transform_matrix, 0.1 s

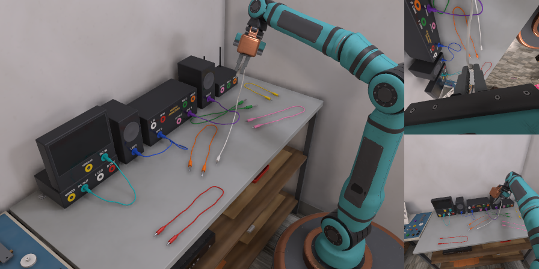R 581 -86 307, 12 46 -88, -92 -28 -27, 11. Camera -19 1035 955, 45 -66 -60, -83 -56 -2
matrix: 0.376 -0.919 0.122 0.581 -0.842 -0.284 0.458 -0.086 -0.386 -0.275 -0.881 0.307; gripper: 0.011

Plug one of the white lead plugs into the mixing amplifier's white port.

matrix: 0.221 -0.930 0.293 0.583 -0.934 -0.116 0.339 -0.131 -0.281 -0.349 -0.894 0.375; gripper: 0.000
